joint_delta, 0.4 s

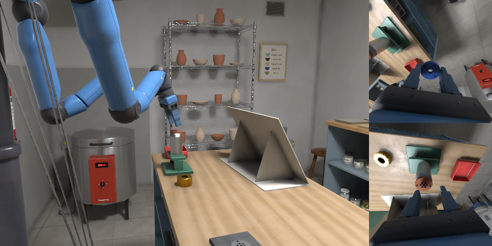R joints -29 20 97 -14 -103 42, 555 -16 215, 32 -9 -94, 31 95 1, 49. L joints -5 2 125 0 -111 17, 467 184 228, 28 -2 -96, -20 98 -8, 46. Torso joints 825. Base. Camera -271 -897 414, 70 70 -17, 70 -71 -1

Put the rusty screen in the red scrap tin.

R511497509504467516521 L500500500500500500490 B500500500
